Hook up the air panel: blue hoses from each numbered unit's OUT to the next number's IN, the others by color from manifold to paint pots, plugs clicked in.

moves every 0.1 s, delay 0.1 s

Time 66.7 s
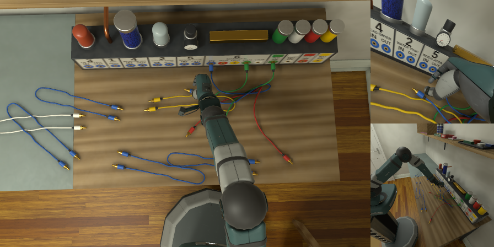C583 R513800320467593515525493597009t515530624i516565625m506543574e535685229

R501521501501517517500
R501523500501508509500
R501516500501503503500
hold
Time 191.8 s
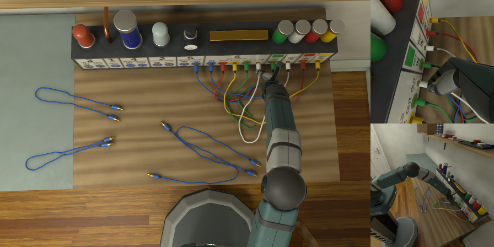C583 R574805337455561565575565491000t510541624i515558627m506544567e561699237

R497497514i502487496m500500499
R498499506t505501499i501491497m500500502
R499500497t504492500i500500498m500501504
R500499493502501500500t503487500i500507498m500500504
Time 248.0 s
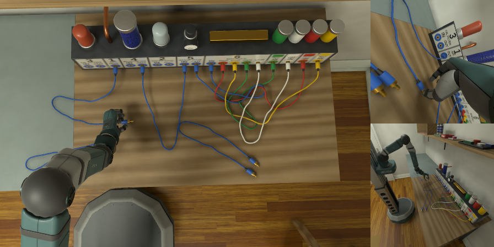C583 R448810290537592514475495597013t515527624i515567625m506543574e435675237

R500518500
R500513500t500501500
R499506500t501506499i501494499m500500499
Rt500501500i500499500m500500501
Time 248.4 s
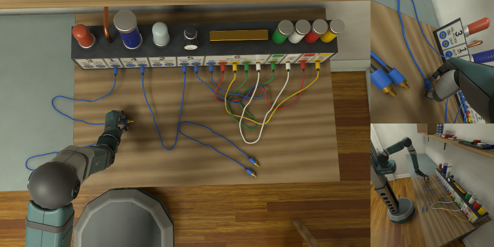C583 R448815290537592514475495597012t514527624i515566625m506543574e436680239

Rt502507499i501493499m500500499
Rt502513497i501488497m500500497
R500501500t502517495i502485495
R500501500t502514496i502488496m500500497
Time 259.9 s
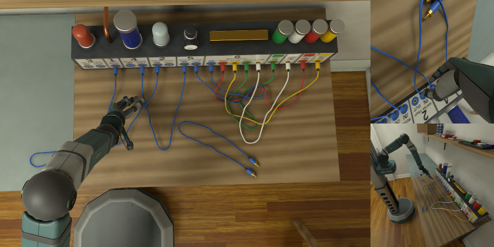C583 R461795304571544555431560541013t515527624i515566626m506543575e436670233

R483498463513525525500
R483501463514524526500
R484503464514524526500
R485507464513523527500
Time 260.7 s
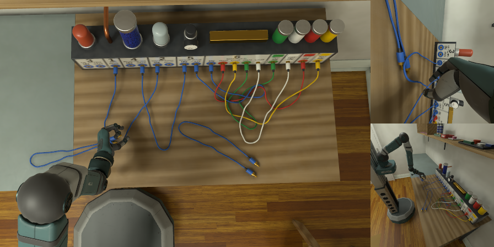C583 R449801277558574535452496588013t515527624i515566626m506543575e435672235

R500506499
hold
hold
R500508500
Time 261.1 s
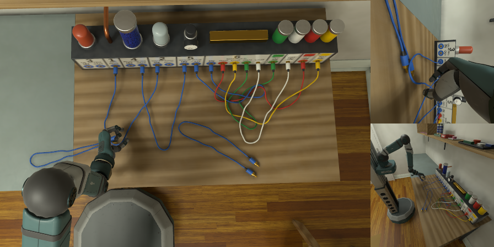C583 R449803277557574535453495588013t515527624i515566626m506543575e436674236

R500516500
R500519500
R499517500
R499511500
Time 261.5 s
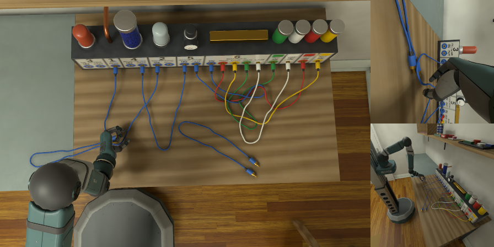C583 R449809277557574535453495588013t515527624i515566626m506543575e436681239

hold
hold
Rt500505500i500494500
hold
Ri501494500
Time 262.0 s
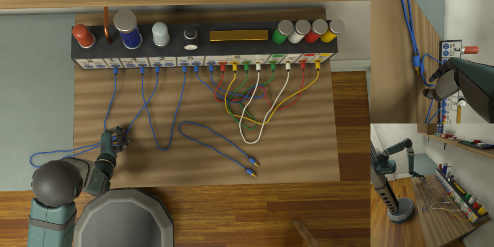C583 R449810277557574535453495588009t515529624i515564626m506543575e437682240

Rt500504500i501494500
Rt500504500i501494500
Rt500504500i501494500
Rt500504500i501494499
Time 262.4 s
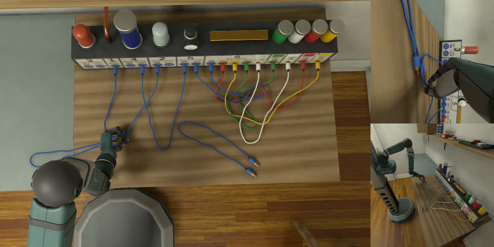C583 R449810277557574535453495588001t515534624i516557626m506543575e437682240

Rt500505500i501493499
Rt500505500
Rt500506500i501494499
Rt500507499i501494498
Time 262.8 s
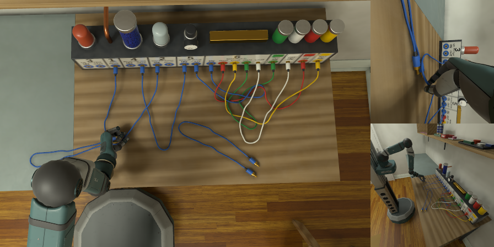C583 R449810277557574535453495588000t515537625i517553626m506543575e437682240

Rt500504499i500496499
Rt501508497i501492497m500500498
Rt501511496i502487496m500500497
Rt501513496i502486495m500500497
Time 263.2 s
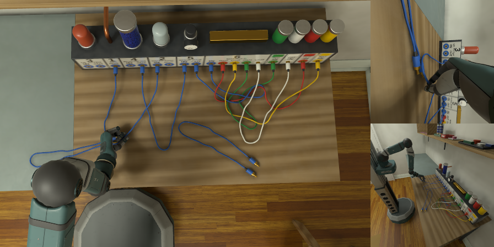C583 R449810277557574535453495588000t515538625i517552626m506543573e436682240

Rt501513496m500500497
Rm500500497
Rm500500497
Rm500500497
R501498500m500500497
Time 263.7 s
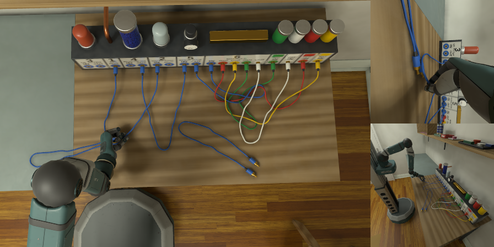C583 R449810277557574535453495588000t515538625i517552626m506543569e436682240

R503490500m500500497
R506480500500501500500m500500497
R511473500500503500500m500500497
R517473500500504500500
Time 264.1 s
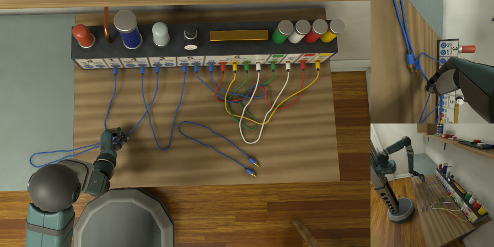C583 R451803277558574534455495589000t515539625i517552626m506544565e437675236

R528481500500506500500m500501498
R538492500500509500500
R543500500500510500500m500501499
R543505500500509500500
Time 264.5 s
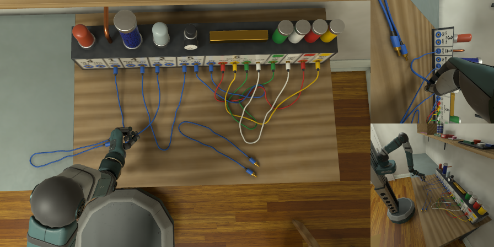C583 R465799277561574527465495594000t515539625i517552626m506545563e444670231

R535513499500508499500
R527520498500506499500
R519523498500504500500
R512521499
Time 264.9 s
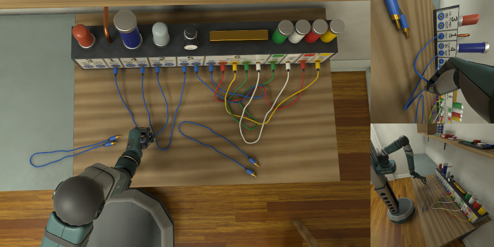C583 R477806276563574522473495596000t515538625i517552626m506545563e452677233

R506513499500501500500t500507497i501494498m500500502
Rt500496499i499506500m500499506
Rt500489499i499515500m500497509
Rt500488500i498516500m500499508
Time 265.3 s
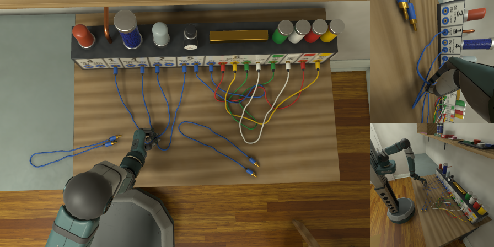C583 R478809276564574521474495597000t515535624i516556626m506543568e453681234

Rt501490500i499514499m500499504
Rt500496500i499505499m500500502
Ri500501500m500501502
R499498499t500499500i500500501
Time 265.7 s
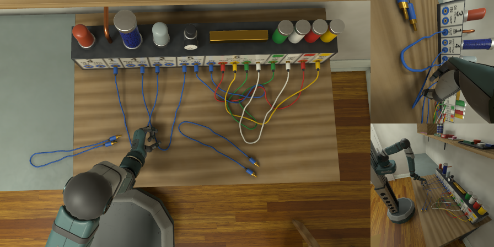C583 R478809276564574521474495597014t515526624i515568625m507543573e453681234

R496489498
R493478497500499500500
R491473497500498500500
R492476497
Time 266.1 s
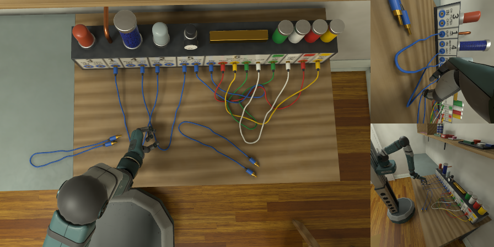C583 R476802275563574522473495596016t515525624i515568626m507544574e451674231

R495485498
hold
hold
hold
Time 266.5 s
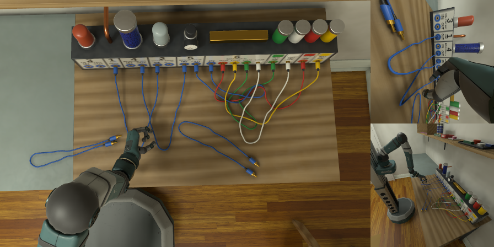C583 R475798274563574522472495596016t515525624i515568626m507544574e449670229

hold
R488499500500499502500t500505500i500493499
R474499501499497504500
R458499501498495507500i500494500
R447500501497494508500t500504500i501496500
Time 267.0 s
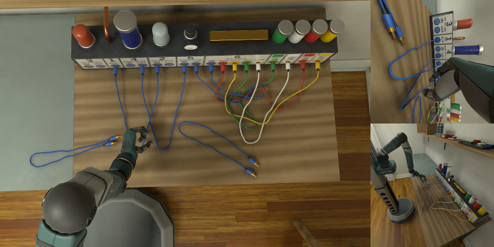C583 R468798275559577523470494595009t515529624i515563625m507544574e444668229

R441499502497493509500t500503500i501496500
R441500501496493509500t500503500i501495500
R453504501497494507500t500504500i500496500
R468510501498496505500t500504500
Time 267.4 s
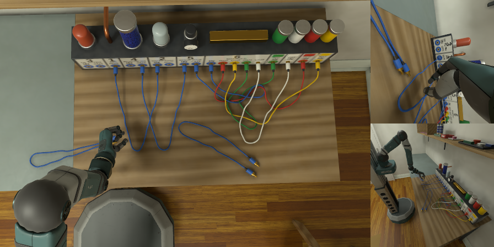C583 R444798275547585525461495592003t515533624i516558625m507544574e432665231

R484517501t500504500
R493520501t500501500i500498500
R498521501t500504498i501494498m500500498
R499519500t500501500i500498500m499500500
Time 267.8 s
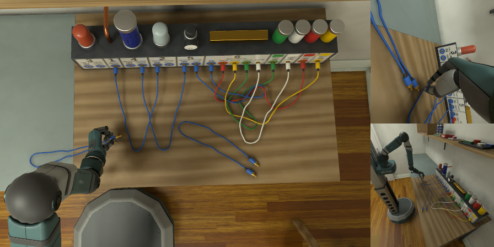C583 R438805275544587525459495591000t516536624i516555625m507544574e430672236

R499512500t500505499i501496499m500500499
R499505499t500507498i501494498m500500497
R500506500t499500501i499503501m500500501
R499510502500499500500i499504501
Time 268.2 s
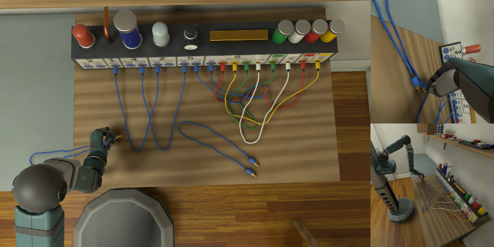C583 R438810275543587525459494591000t516540623i517552624m506544572e430676238

R496508509t500498501
R493503517500498500500
R492501520500497500500
R492500521500497500500
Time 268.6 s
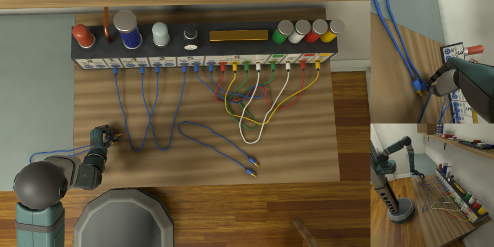C583 R436812280543586526457494590000t513536625i516556626m506544574e429678239

R494492515
R496485507t503496500i499506500
R498487501t501489500i499512500
hold
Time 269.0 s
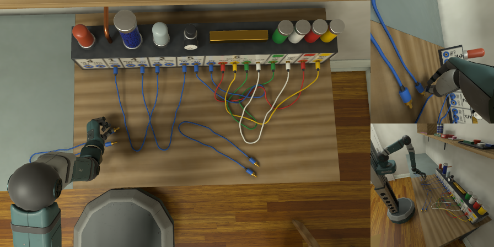C583 R434808285543586527455494589001t516535625i516558625m506544574e427674237

hold
R500500501
hold
hold
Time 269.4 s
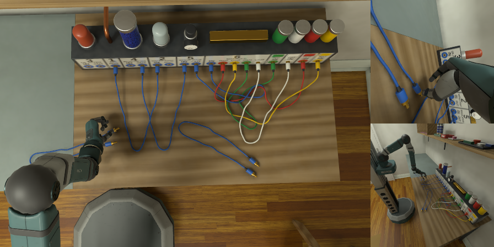C583 R434808285542587527455494589014t515526625i515567626m506544575e427674237

hold
R501500497502497496500
R501501494505494492500
R500501491507491489500
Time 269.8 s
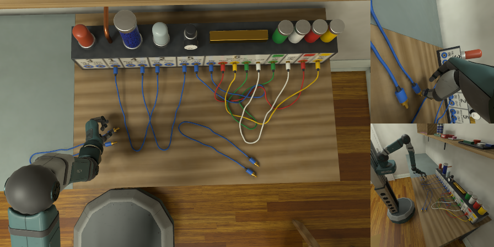C583 R435808284545584530452494588014t515526625i515567626m506544575e427675238

R500502491509490486500
R500502492508491487500
R500501494506494490500
R500500497503497495500
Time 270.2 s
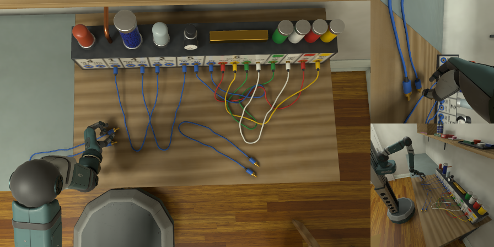C583 R435808281553572545441494580014t515526625i515567626m506544575e427681241

hold
R501500500
hold
hold
hold
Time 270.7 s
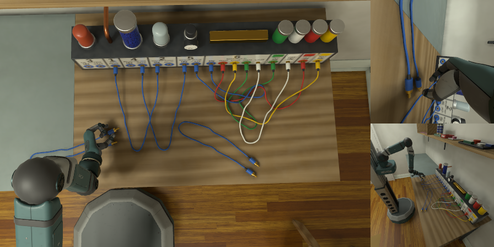C583 R435808281555570547439495579014t515526625i515567626m506544575e427682241

R499508500
R499517500
R500520500
R500517500
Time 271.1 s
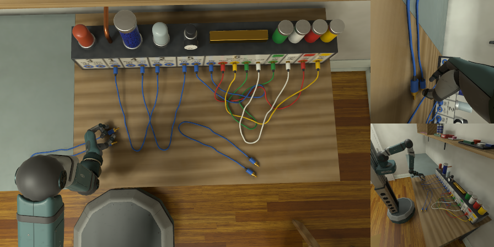C583 R435813281555570547439495579014t515526625i515567626m506544575e427687243

R500510499
hold
hold
Rt502505500i500494500
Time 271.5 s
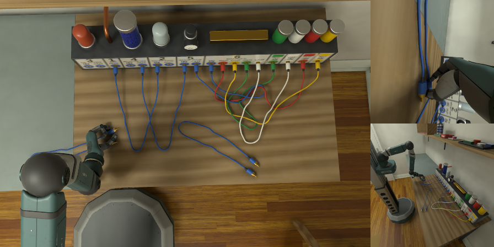C583 R435815281555569547439495579013t513527624i515567626m506544575e427690244

hold
Rt502505500i500494500
Rt502505500i501494500
Rt502505500i501494500
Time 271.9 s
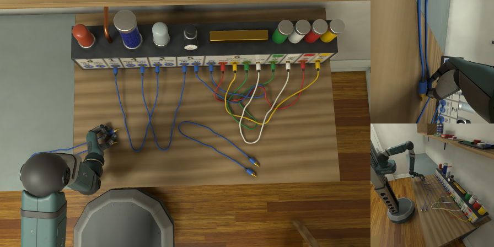C583 R435816280555569547439495579007t513530624i516561626m506544574e427690244

Rt502505500
Rt502505499i501494498m500500499
Rt503511496i502488495m500500497
Rt503518493i503482492
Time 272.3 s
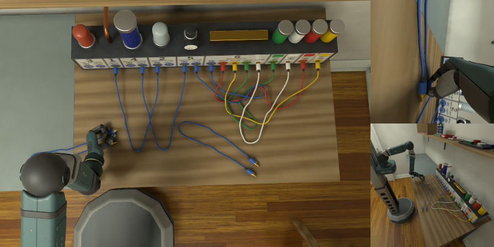C583 R435815281555569547439495579004t513531625i516558626m506544573e427690244

Rt504519493m500500497
Rt504519494i503483494m500500497
Rt504517495i503485495m500500497
Rt504519494i503483494m500500497
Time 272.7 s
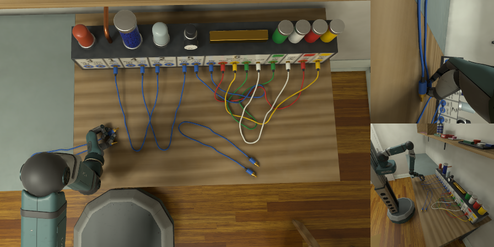C583 R435815281555569547439494579003t514532624i516557625m506544570e427690244

Rm500500497
R499501500i502483493m500500497
R499499500t503521493i503481492m500500497
R499489501499499498500t504523492i504480491m500500497
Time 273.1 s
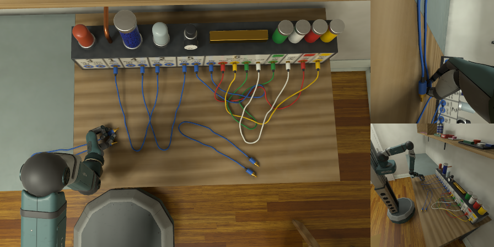C583 R435815281554570547439495579003t513532624i516557625m506544566e427690244

R499477504498496495500t503520493i503483493m500500497
R496468513494491489500t503513496i502489496
R493466523490485483500t503511497i502492497m500501498
R491471532489481479500t503512497i502490497
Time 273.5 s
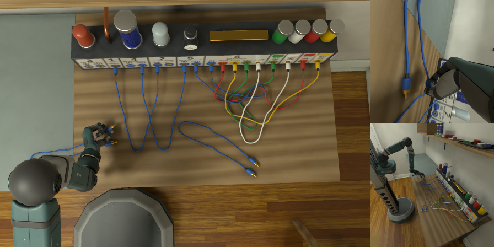C583 R433804286558565549430510571004t514532624i516558625m506545563e424676238

R491478535488478478500t503514496i502487495
R491486536488477478500t502516495i502485494
R490490537488477478500t502518494i502483493
R490497536488477479500t503521493i503481492
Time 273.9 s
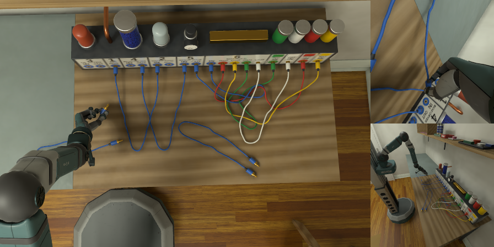C583 R430797301561554558421544541004t514532624i516557625m506545563e421669234

R490502537489476480500t503523492i503479491
R490509538489476481500i504479491
R491513539490477483500t504521492
R494517537492483488500t508519493i495480490
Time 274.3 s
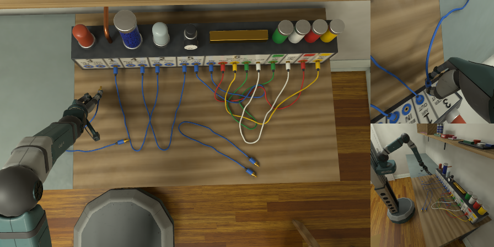C583 R426799317553549570428569506001t508535623i519557626m506545562e419675238

R496518532496490493500t512519493i501479491
R497517525498495497500
R498515519t508523492i504481492
R499509510500499500500t504520493i503483493
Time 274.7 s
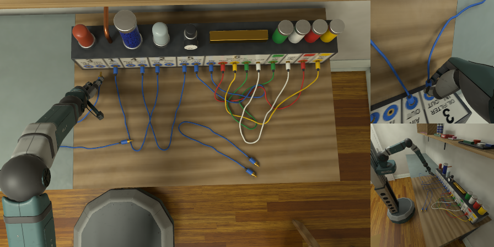C583 R425806329549549572433574496004t516532624i517557626m506545562e418686243

R499503503t501513496i501489496
Rt501510497i497490496
Ri500490496
R500500500500500500500
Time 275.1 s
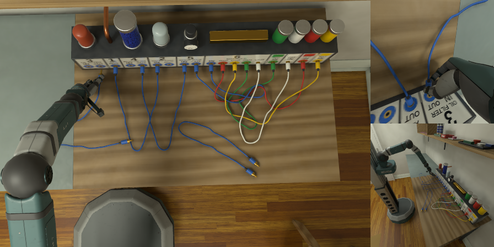C583 R425807330549548573433574496004t516532624i516558626m506545562e418687244

Ri501490497
R499500502
R498500506
R497500509499499500500
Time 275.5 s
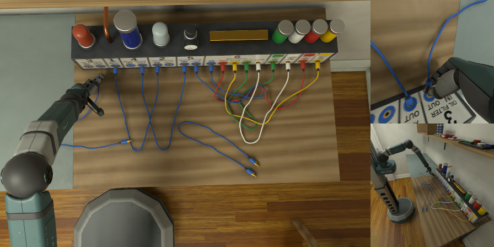C583 R424807331548549573433574495004t516533624i516559626m506545562e418688244

R499500509499498499500
R501499506498497498500
R502499505498495497500
R502499503497494496500t500509497i502489496
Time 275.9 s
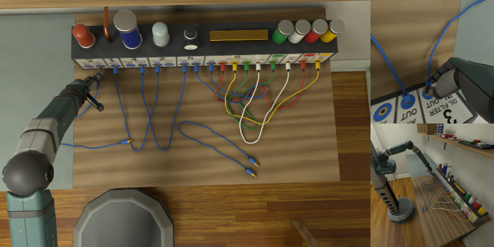C583 R424807334547549573435576491004t516533624i516559626m506545562e418690245

R502499502497492495500
R503498503497493496500t499512496i502487495
R502498504t500515496i503485495
R501499505500499499500t500517495i503484494
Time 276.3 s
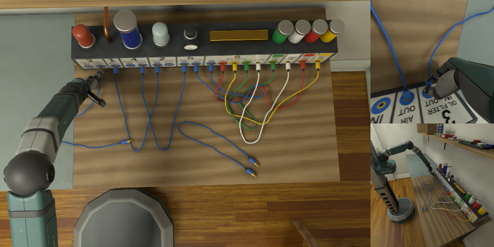C583 R425807334543550575441578482004t516533624i516558625m506545562e418690245

R501499506t500519494i503481493
R501499507t500520493i502479491
R500500508t500521492i503477490
R500500507
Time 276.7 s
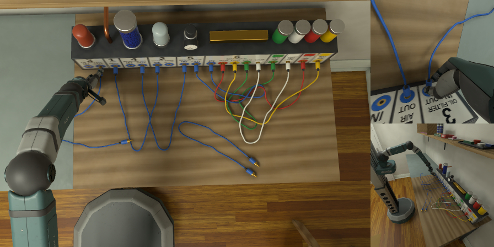C583 R425807336543550575441579482003t515534624i516558625m506545562e418691245

hold
hold
hold
R499500503t500510497i501488496
R499500501t499500500i500499500
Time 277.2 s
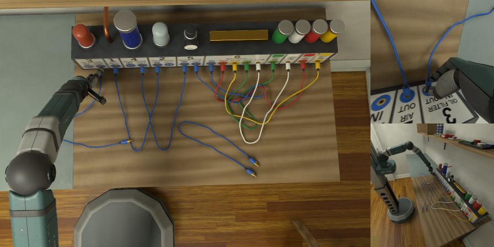C583 R425807336543550575441579482003t516534624i517558626m506545562e418691245

R500500496t500498500i500502500
R501500491501501501500t500500499i500501500
R501501484502502501500t500499500i500502500
R500500481503502501500i500501500
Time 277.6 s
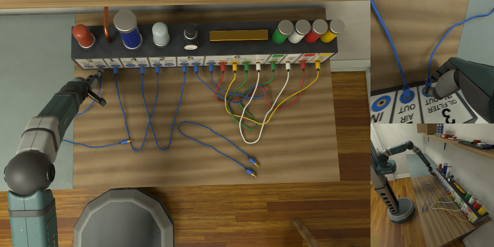C583 R425807333544549576440578484006t515531624i516561626m506545562e418688244

R500500486t500499500
Rt500501500i499502499m500499503
Rt500501500m500499504
Rt500500501i499501500m500499508
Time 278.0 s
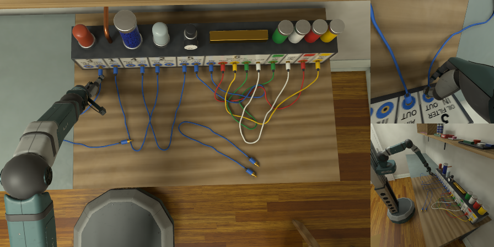C583 R425807329544548576439578486007t515531624i516562625m506545564e418686243

Rt500504500i500496500m500499510
Rt500505500i500496500
R500500501t500506500i501494500m500500504
Rt500504500i501495500
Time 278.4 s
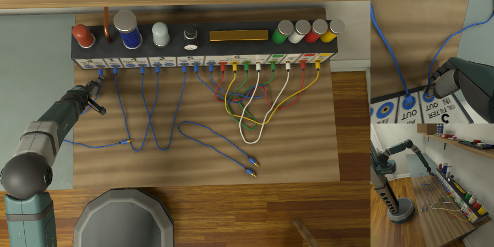C583 R425807329544548576439578486001t515535624i516560625m506543574e418686243

R500500501t500504500i501495500
R500500501t499505500i500495500
R501500503t500502499i500497499
R501498508t500508497i501491497m500500498
